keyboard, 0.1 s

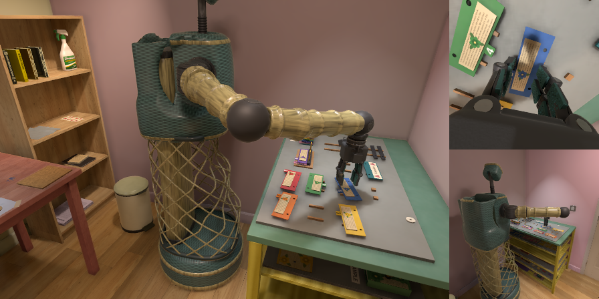R 479 564 924, 0 100 0, 100 0 -8, 44. Base. Camera 632, 0 43 90, 100 0 0

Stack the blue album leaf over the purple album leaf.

-
